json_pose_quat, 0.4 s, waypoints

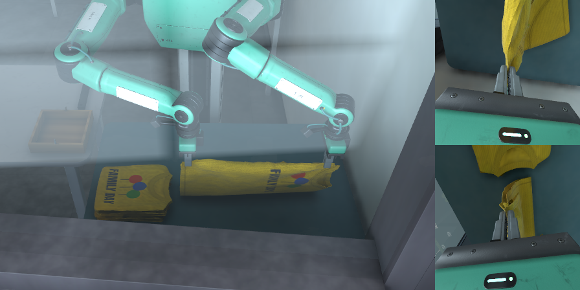R 575 75 209, -1 0 -100, -99 -17 1, 3. L 509 492 209, -1 0 -100, -99 -16 1, 4. Base. Camera 1554 274 1230, -72 -8 -69, -14 99 3
{"right": {"position": [0.575, 0.075, 0.209], "rotation": [0.003, 0.765, -0.644, -0.002], "gripper": 0.003}, "left": {"position": [0.509, 0.492, 0.209], "rotation": [0.001, 0.762, -0.648, -0.003], "gripper": 0.004}, "base": [0.000, 0.000, 0.000]}

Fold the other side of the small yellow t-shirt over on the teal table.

{"right": {"position": [0.568, 0.073, 0.202], "rotation": [-0.006, 0.765, -0.643, 0.005], "gripper": 0.002}, "left": {"position": [0.491, 0.489, 0.207], "rotation": [-0.009, 0.764, -0.646, 0.004], "gripper": 0.001}}
